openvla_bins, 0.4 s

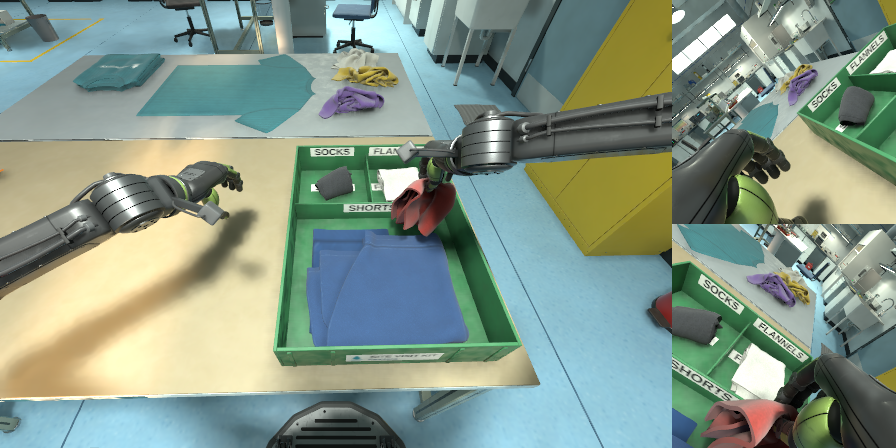R 192 -84 597, 2 55 84, 0 -84 55, 4, tips 11 40 123, 21 57 125, 4 59 126, -13 53 123, -28 53 109. L -223 -50 594, 8 35 93, -24 91 -33, 50, tips 15 -15 125, 21 -79 125, 4 -80 126, -13 -80 121, -27 -82 109. Base. Head 0 50. Camera 1382, 0 -64 -77

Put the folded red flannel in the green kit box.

131 111 151 118 136 120 0 128 128 128 128 128 128 128 128 128 128 128 128 128 128 128 128 128 129 128 128 128 132 128 128 128 128 128 128 128 128 128 128 128 128 128 128 128 128 128 128 128 128
